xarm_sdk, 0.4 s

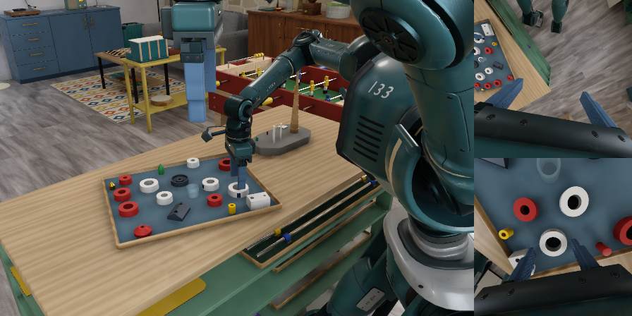R 368 -316 53, 2 2 -100, 33 -94 -1, 67. L 384 163 452, 0 0 -100, 0 100 0, 110. Base. Camera 308 679 622, 6 -89 -45, -100 -6 -1
right.set_servo_cartesian([368.2, -316.2, 52.9, -179.4, -1.3, 19.2])
right.set_gripper_position(518)
left.set_servo_cartesian([383.7, 163.0, 452.1, -180.0, 0.0, -180.0])
left.set_gripper_position(850)
base.move(0.0, 0.0, 0.0)

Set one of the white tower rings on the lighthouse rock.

right.set_servo_cartesian([370.7, -319.0, 112.7, -179.9, -14.7, 39.2])
left.set_servo_cartesian([383.2, 162.9, 452.2, -180.0, 0.1, -180.0])
base.move(-0.1, 0.1, 0.0)
